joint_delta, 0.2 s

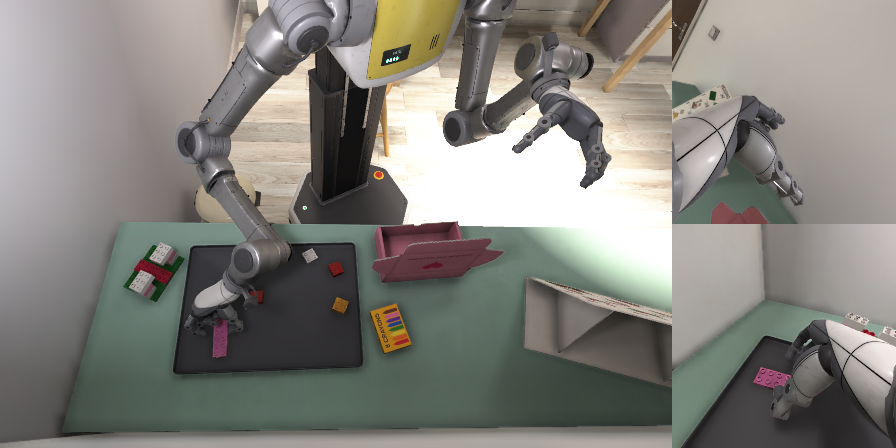R joints -13 42 -4 106 -7 -88 136, 420 -649 40, 46 -21 -87, -40 -92 1, 29, tips 15 19 122, 17 82 123, 7 47 80, -11 43 71. L joints 20 -7 2 144 -162 82 -113, 525 15 440, 47 -86 -20, -88 -46 -10, 104, tips 9 10 133, 25 -112 135, 6 -113 135, -11 -113 131. Torso joints 778. Base. Camera 677 -520 943, -38 25 -89, 47 88 5

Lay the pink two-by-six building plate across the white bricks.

R501492494477490520506495t501505500i501495500m500500500r500500500 B500500500
